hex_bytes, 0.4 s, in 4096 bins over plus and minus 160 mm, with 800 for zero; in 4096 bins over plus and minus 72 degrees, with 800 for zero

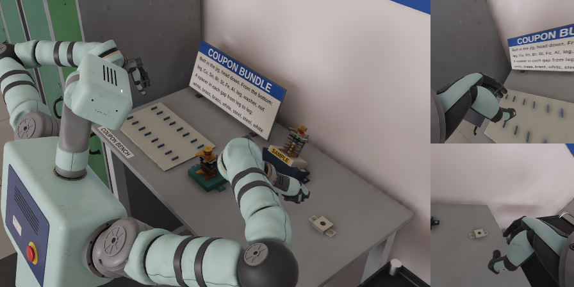R 159 780 808, 8 93 37, 98 0 -21, 21, tips 14 16 91, 14 63 92, 5 37 62. L -217 782 1295, 38 93 -2, -4 -1 -100, 34, tips 13 -17 104, 20 -63 106, 6 -63 106. Base. Camera 937, 0 61 79, 100 0 0

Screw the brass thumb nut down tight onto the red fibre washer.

800800800800800800BBD8008008008008008008008008007DA7D87FA7FA80180695A800800800800800800800800800800800800
